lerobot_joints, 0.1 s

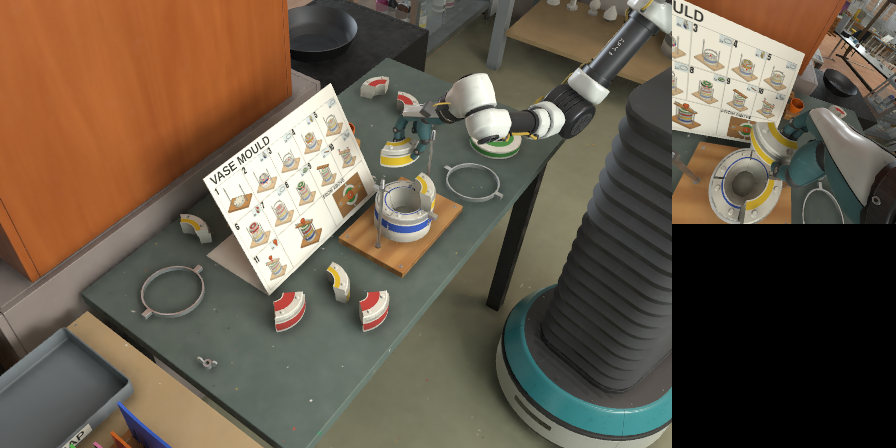R joints 27 10 87 -30 -100 84, 512 -407 208, 23 -3 -97, -4 -100 2, 26, tips 15 26 124, 23 67 125, 6 66 125, -10 43 56, -22 42 51. Torso joints 444. Base. Camera 1345 377 1148, -43 -54 -72, -78 62 0
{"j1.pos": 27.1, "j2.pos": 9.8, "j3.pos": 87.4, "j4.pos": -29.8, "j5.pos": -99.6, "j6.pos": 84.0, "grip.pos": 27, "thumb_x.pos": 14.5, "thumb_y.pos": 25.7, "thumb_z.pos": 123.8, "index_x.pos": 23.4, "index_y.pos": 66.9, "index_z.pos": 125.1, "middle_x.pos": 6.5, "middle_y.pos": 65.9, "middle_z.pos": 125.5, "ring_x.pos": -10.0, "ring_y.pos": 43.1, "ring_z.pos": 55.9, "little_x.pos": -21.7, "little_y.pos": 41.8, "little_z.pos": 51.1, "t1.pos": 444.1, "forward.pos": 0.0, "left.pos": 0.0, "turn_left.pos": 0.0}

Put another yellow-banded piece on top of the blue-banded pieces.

{"j1.pos": 31.5, "j2.pos": 1.5, "j3.pos": 78.7, "j4.pos": -38.6, "j5.pos": -99.3, "j6.pos": 92.0, "grip.pos": 11, "thumb_x.pos": 16.1, "thumb_y.pos": 44.8, "thumb_z.pos": 118.1, "index_x.pos": 22.3, "index_y.pos": 56.8, "index_z.pos": 122.2, "middle_x.pos": 5.9, "middle_y.pos": 56.0, "middle_z.pos": 122.1, "ring_x.pos": -10.3, "ring_y.pos": 42.5, "ring_z.pos": 56.0, "little_x.pos": -21.2, "little_y.pos": 41.3, "little_z.pos": 51.5, "t1.pos": 444.1, "forward.pos": 0.1, "left.pos": 0.0, "turn_left.pos": 0.0}
